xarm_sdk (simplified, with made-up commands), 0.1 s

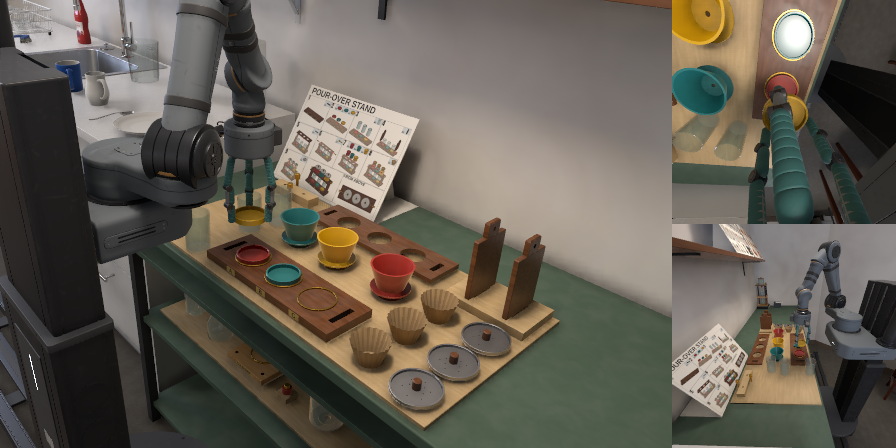R 316 -22 927, 0 1 -100, -56 -83 -1, 72. Base. Camera -358 -974 1500, 62 63 -46, 73 -68 5
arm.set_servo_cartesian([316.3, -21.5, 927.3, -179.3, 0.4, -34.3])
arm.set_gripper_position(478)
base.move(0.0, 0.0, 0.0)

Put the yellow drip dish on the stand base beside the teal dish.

arm.set_servo_cartesian([317.6, -77.6, 925.3, -179.8, 0.0, -34.4])
arm.set_gripper_position(441)
base.move(0.0, 0.1, 0.0)
